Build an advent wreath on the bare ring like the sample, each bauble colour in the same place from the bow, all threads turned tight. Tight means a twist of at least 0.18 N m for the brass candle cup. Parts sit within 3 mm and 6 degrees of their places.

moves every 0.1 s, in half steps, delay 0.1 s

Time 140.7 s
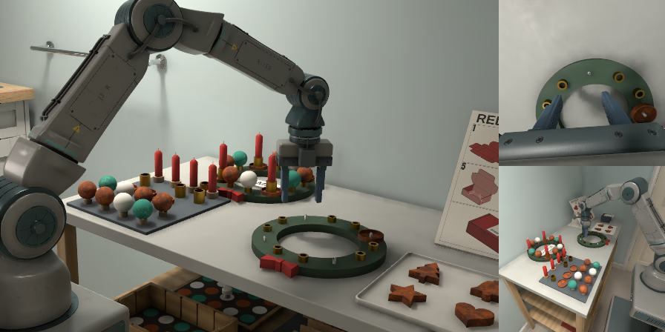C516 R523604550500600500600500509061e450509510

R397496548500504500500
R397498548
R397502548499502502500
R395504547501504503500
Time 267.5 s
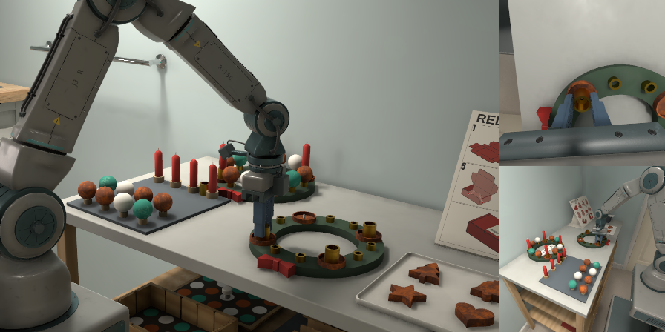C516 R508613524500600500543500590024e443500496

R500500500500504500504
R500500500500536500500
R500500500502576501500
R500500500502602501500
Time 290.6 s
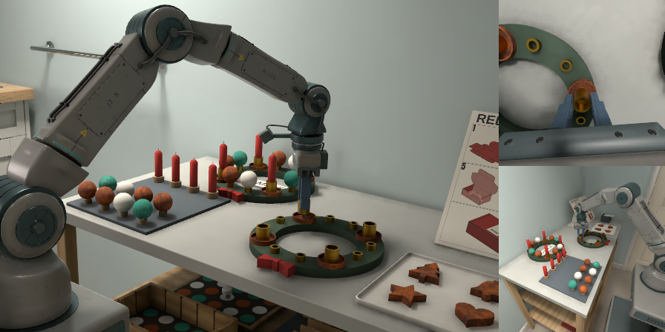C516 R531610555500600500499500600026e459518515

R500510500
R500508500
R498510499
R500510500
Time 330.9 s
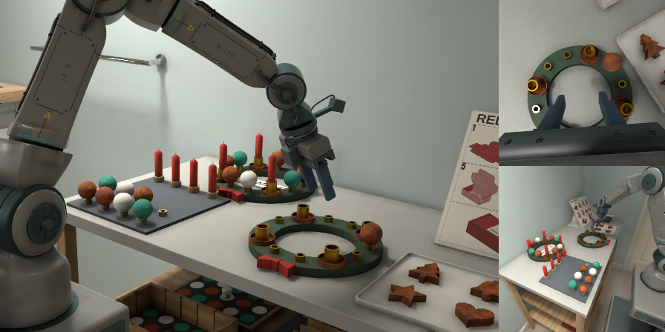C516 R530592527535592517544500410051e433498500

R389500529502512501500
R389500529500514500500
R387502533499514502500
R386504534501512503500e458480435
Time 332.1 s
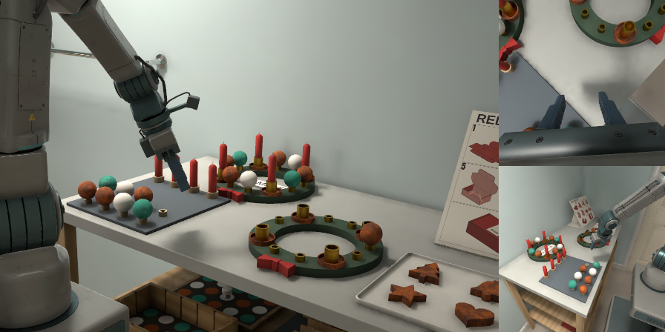C516 R461597545539592507517500402051e415490475

R408524524499510502500
R433526518500508500500
R461528511
R484520504
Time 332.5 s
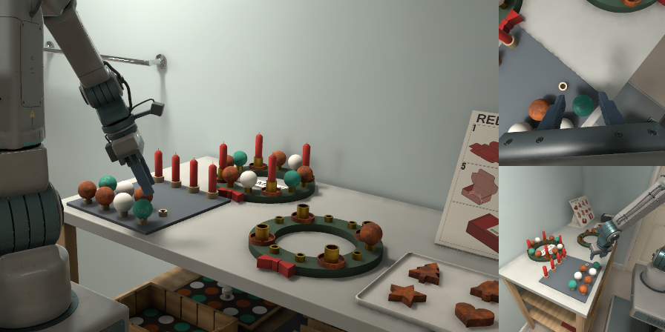C516 R447602549539592504512500401051e409490481

hold
hold
hold
hold
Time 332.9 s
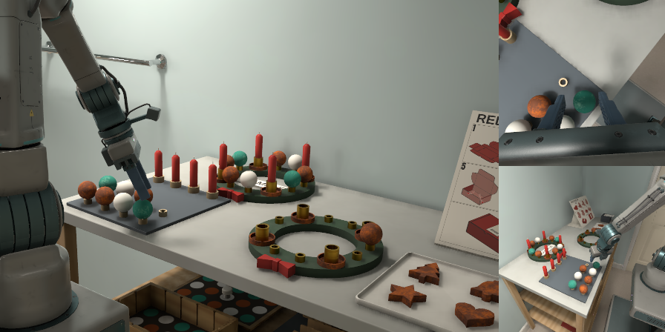C516 R447603549539592504512500401051e409490482

R500510496
R500524493501500503500
R500534496
R500536500
R499538502
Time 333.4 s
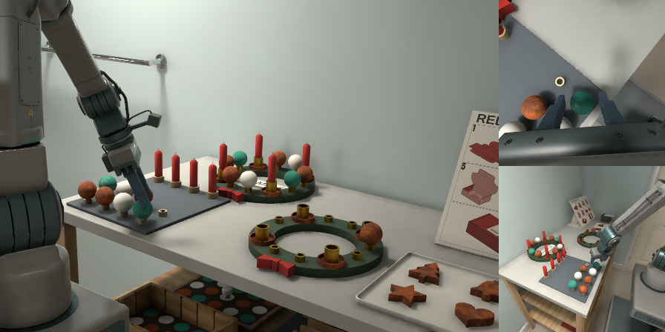C516 R447608548538592505512500401051e406491487

R498538499
R500528500
R500516500
hold
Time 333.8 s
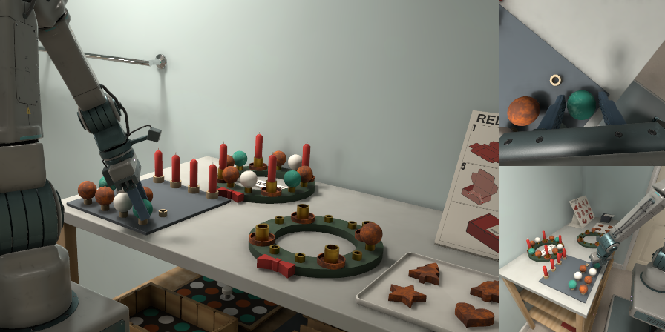C516 R446615548538592505512500401051e403493493

hold
hold
R500500500500500500496
hold
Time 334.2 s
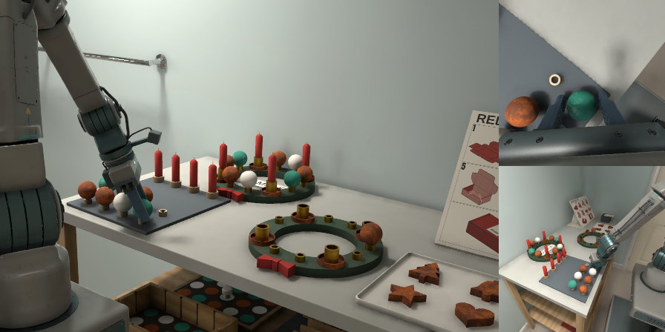C516 R446615548538592505512500401050e403493493

R500500500500500500496
hold
R500500500500500500496
hold
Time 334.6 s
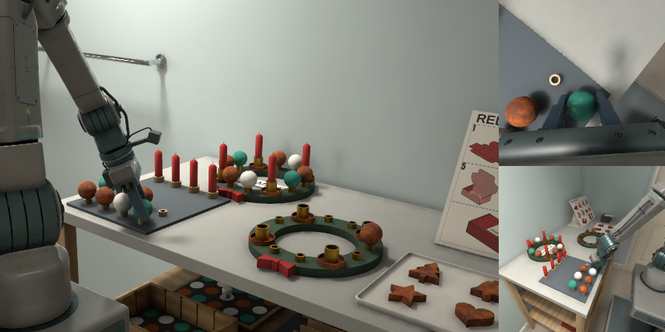C516 R446615548538592505512500401042e403493493

R500500500500500500496
hold
R500500500500500500496
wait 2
R500484500
R501466498
R501452498
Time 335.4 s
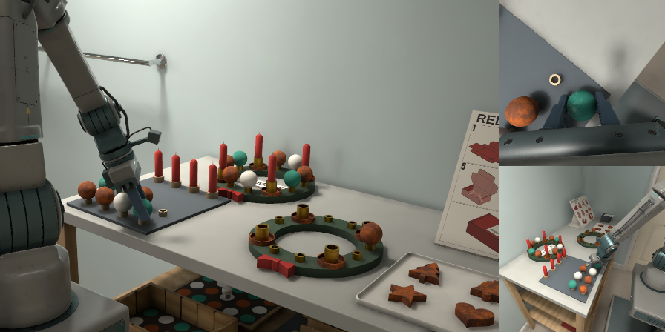C516 R446613548538592505512500401041e404492490

R507448497
R537452485498498499500
R573460472500494500500
R599474464500492500500
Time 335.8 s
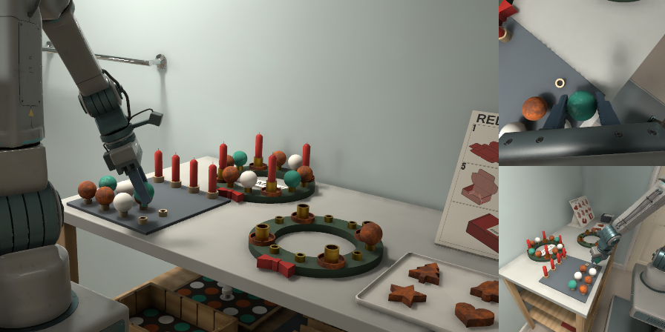C516 R451603546538592505513500401041e412490479

R605484461501492498500
R605490461499492497500
R606490459499492497500
R606492459498492499500
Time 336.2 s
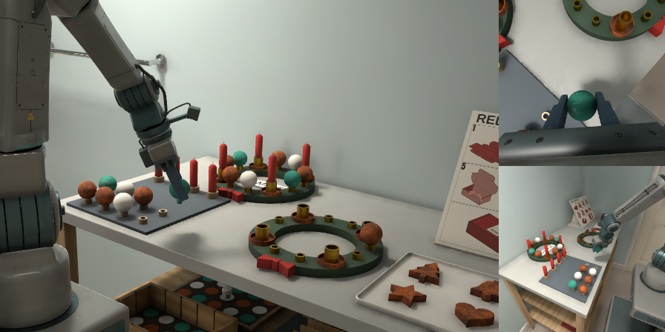C516 R472600538537592507519500402041e416490475

R606494459498492499500
R606496459499492497500
R606498459499492497500
R606498459501492498500
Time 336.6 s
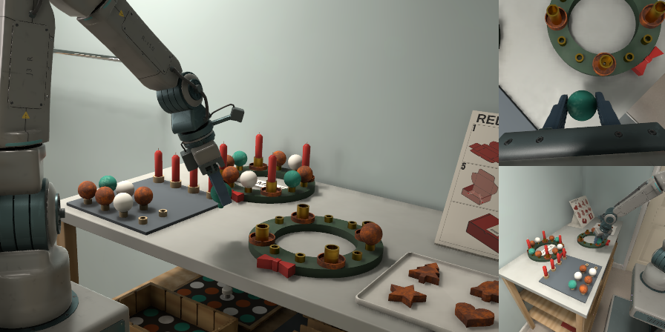C516 R494599530537592509524500403041e417491484

R608500460501492498500
R607502457498492499500
R606504456498492499500
R605508458498492499500
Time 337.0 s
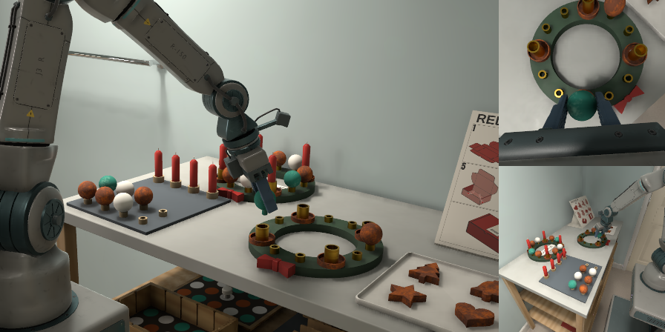C516 R516599522537592511529500404041e428494493

R606510456501492498500
R605514458501490498500
R605514458500492500500e582534514
R595516462498492499500
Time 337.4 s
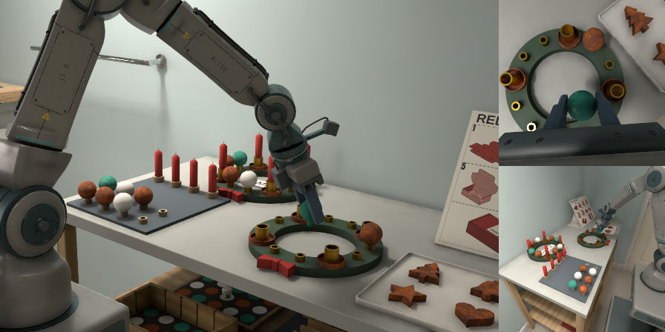C516 R537602514536592514535500406041e445500496

R584518469498494499500
R559522475501496498500
R534524486501498498500
R513518494
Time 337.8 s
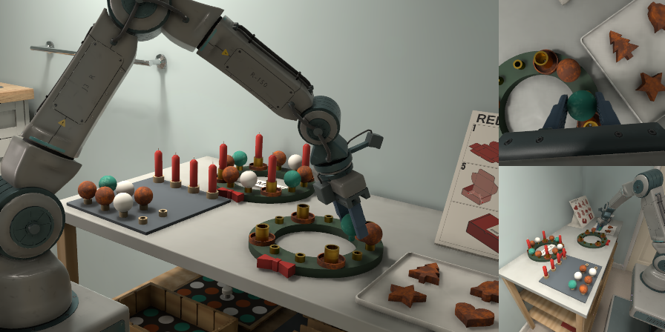C516 R552606508535592515539500408041e457506496

hold
R500500500
hold
R500500500
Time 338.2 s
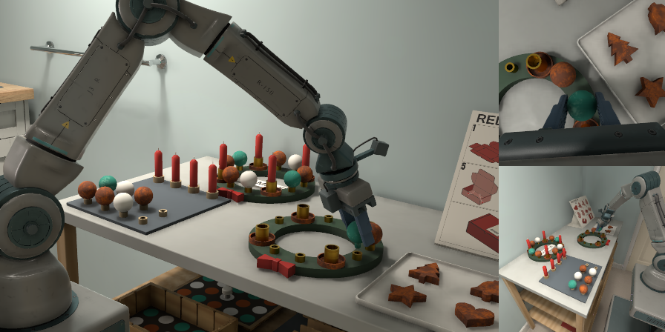C516 R553608507536592515539500408041e457507496

R501504498
R501510498
R500512500
R500510500
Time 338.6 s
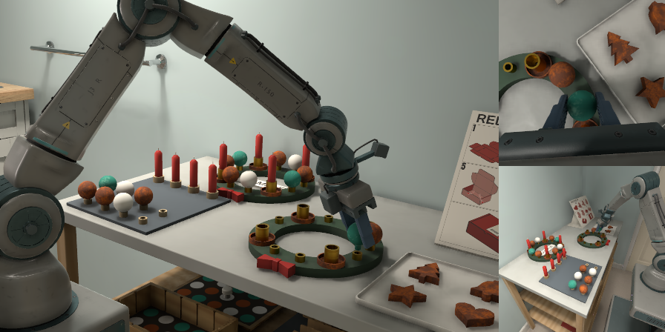C516 R554609507536592515539500408041e458507496

R500508500
R500510500
R500510500
R500510500
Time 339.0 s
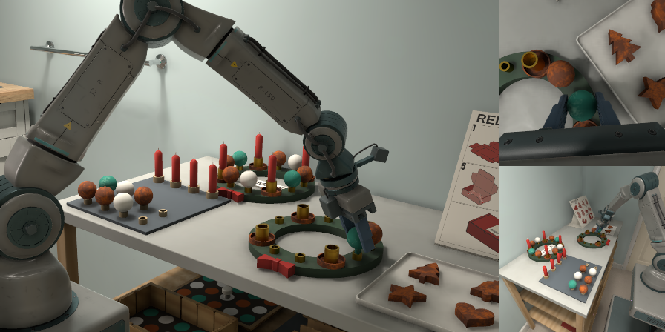C516 R554611507536592515539500408041e459508496

R500510500
R500510500
hold
R498502499
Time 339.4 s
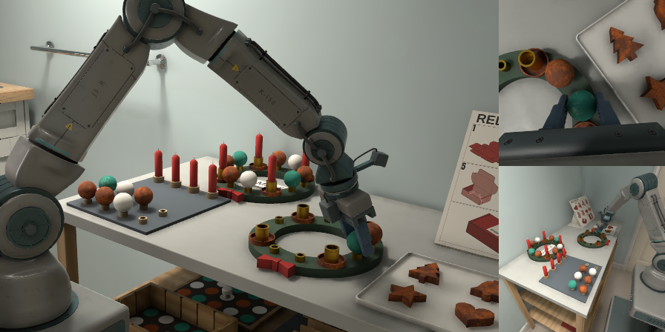C516 R554613507536592515539500408041e460508497

hold
R500500500
R500500500500500500510
hold
hold
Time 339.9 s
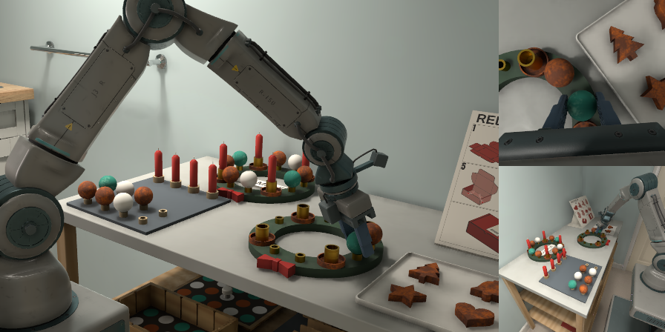C516 R554613507536592515539500408051e460508496

hold
R500498500
R500486500
R497468501
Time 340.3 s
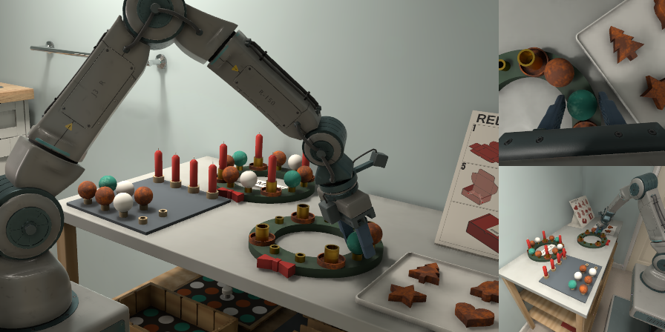C516 R553613507536592515539500408051e459508496

R487442506
R471426513500498500500
R443434524500486500500
R418454535499474502500
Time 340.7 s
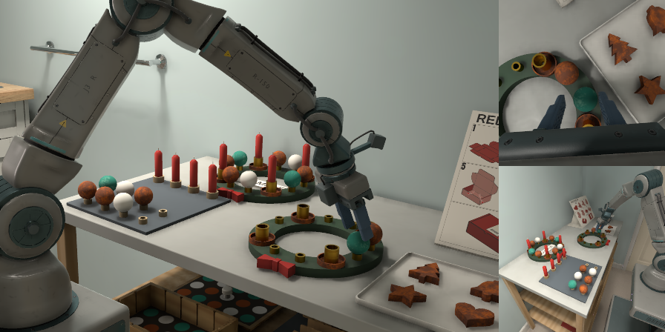C516 R550601509536592516540500408051e450502494

R404474543499468502500
R399488547500468500500
R397498548500468500500
R395500547500468500500
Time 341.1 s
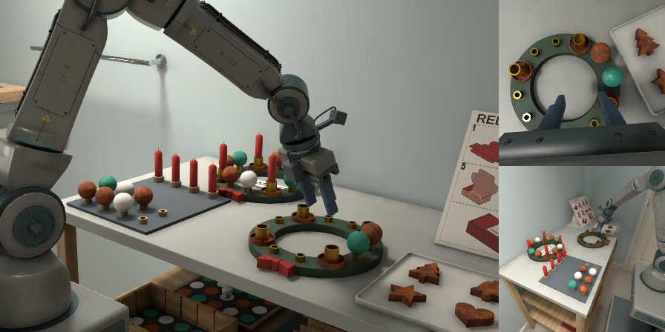C516 R530596518532592523559500419051e436495487

R395500547499466502500
R395500547499466502500
R397500548502468501500
R395500547502468501500
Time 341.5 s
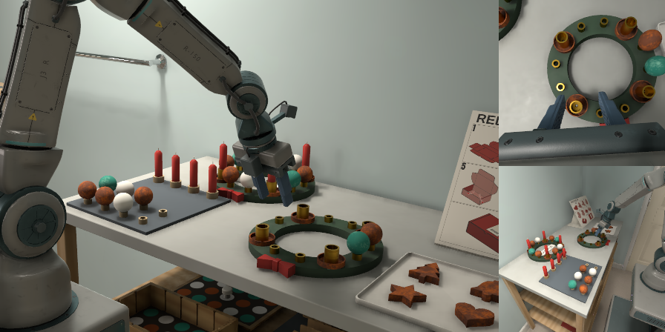C516 R508596527525592529576499435051e426491480

R396500545500468500500
R396502545499468502500
R395502547499468502500
R395502547499466502500
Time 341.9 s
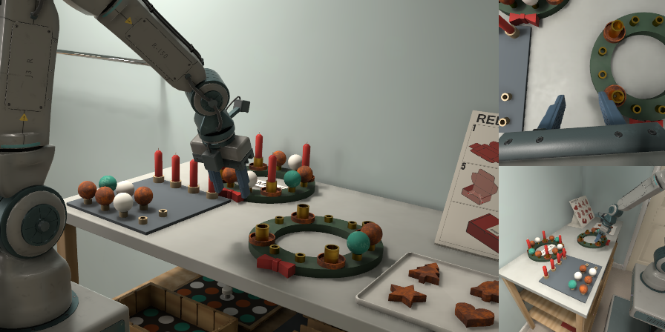C516 R487596536518592534589500454051e418490473

R393502546500466500500
R394504544502468501500
R396506545502468501500
R396508545499468502500
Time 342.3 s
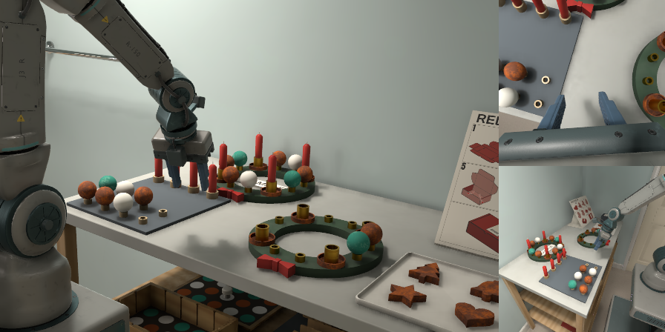C516 R465597545510592538597500476051e413489470

R396508545499466502500
R397508543502466501500
R404510540502470501500
R414512535500474500500
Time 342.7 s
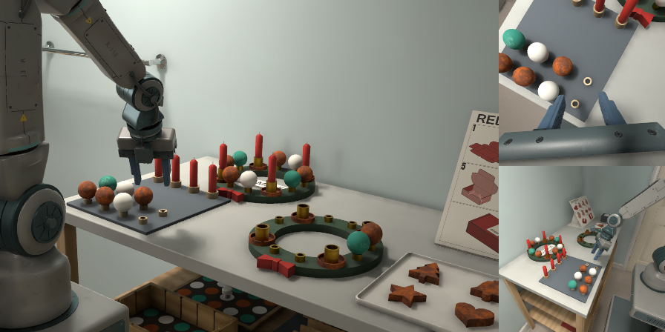C516 R444599554500592539600500499051e412489470

R438518526500482500500
R463522515500490500500
R485518505
R496506502
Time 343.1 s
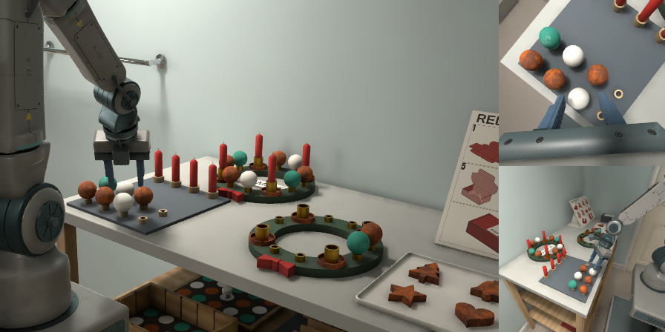C516 R433603559496592538599499510051e413490474

hold
hold
hold
hold
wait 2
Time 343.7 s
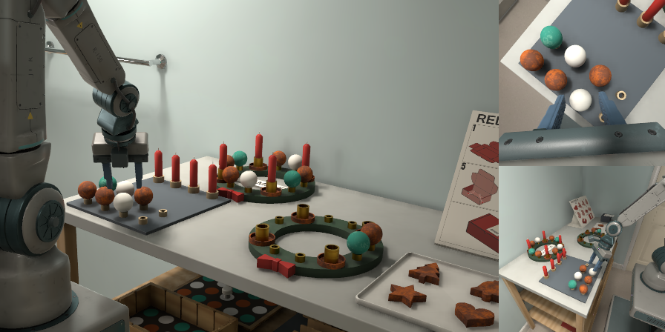C516 R433603559496592538599500510051e413490474

hold
R497512501501498503500
R493524503
R495536501
R497538501
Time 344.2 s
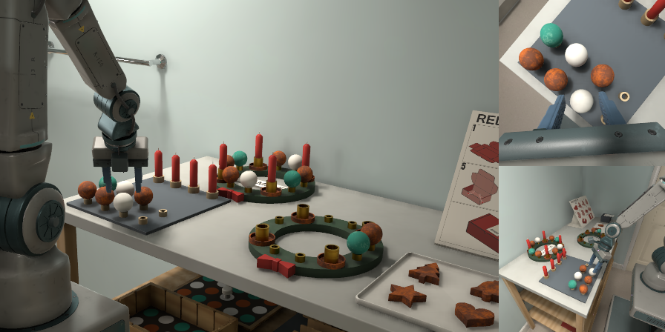C516 R432607559495592539599501511051e414490478

R500540500
R502538501
R500528500
R500516500
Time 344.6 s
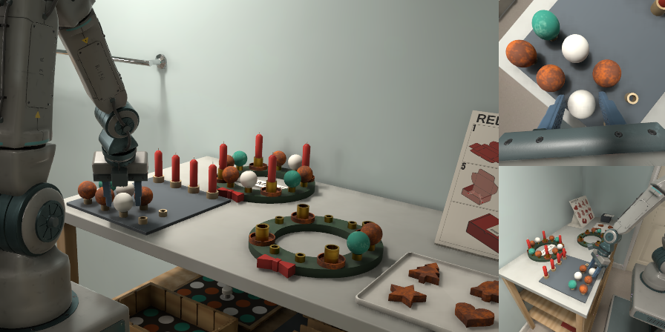C516 R432614559495592539599501511051e417491485

hold
R500502500
hold
R500500500500500500496
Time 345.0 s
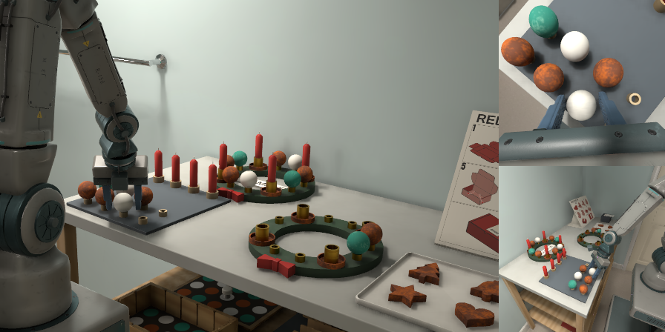C516 R432615559495592539599501511051e417491486

hold
R500500500500500500496
hold
R501500498500500500496
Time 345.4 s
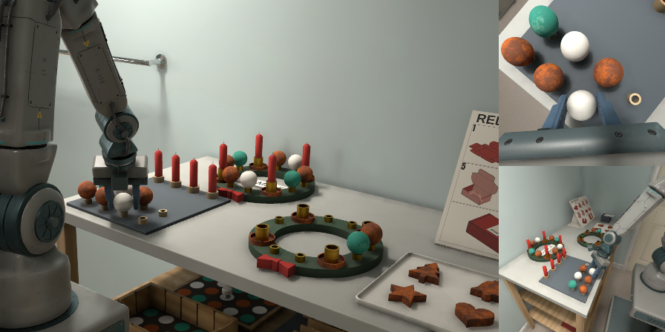C516 R432615559495592539599501511043e417491486

hold
R500500500500500500496
hold
R500500500500500500496
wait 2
R500484500
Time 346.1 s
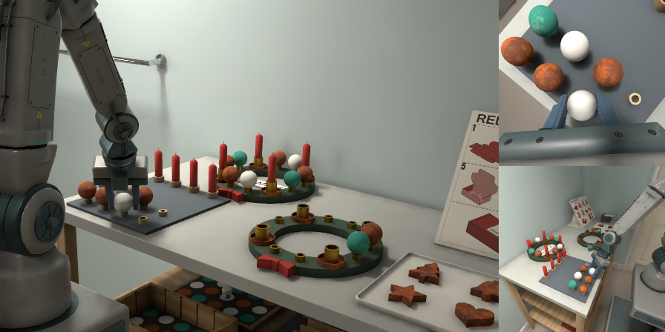C516 R432615559495592539599501511041e417491486

R498466499
R498450499
R505448499
R542452497500506500500
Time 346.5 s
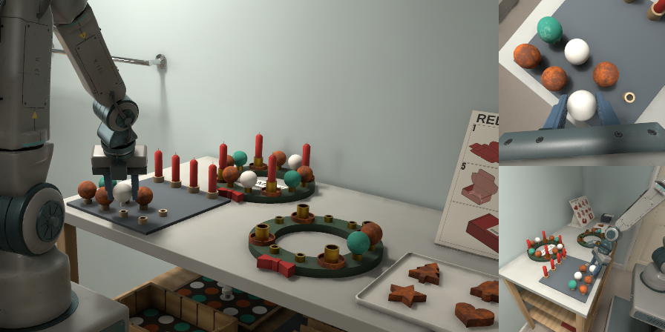C516 R432607559495592539599501511041e414490478

R578462491500512500500
R604474490500514500500
R610484487498514499500
R612490488499514497500
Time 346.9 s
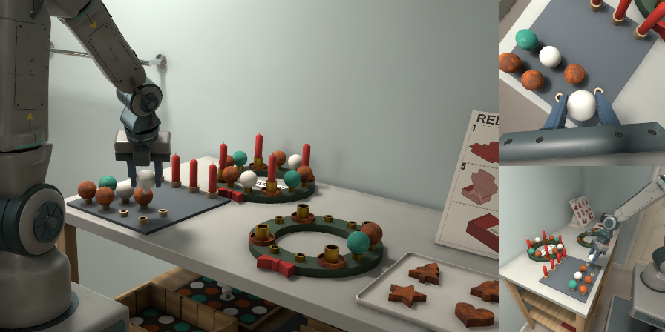C516 R450601557498592539600501503041e416490477

R612492488501514498500
R612494488500514500500
R615494487500514500500
R615494487501514498500
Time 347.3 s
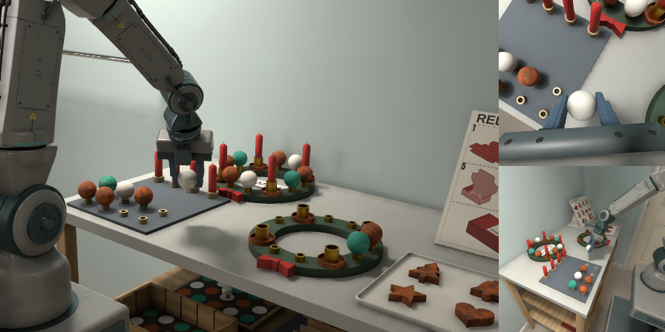C516 R474599555502592539600501493041e422491483

R612496488499514497500e536514540
R612498488498514499500
R611500490500514500500
R613500486501514498500
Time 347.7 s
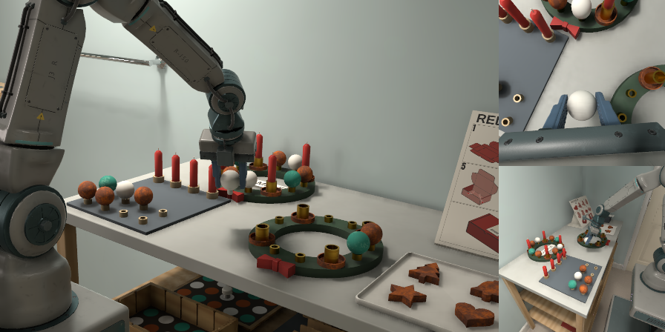C516 R497599553506592538599500483041e431495491

R611502485501514498500
R610504487500514500500
R612506488500514500500
R612508488501514498500
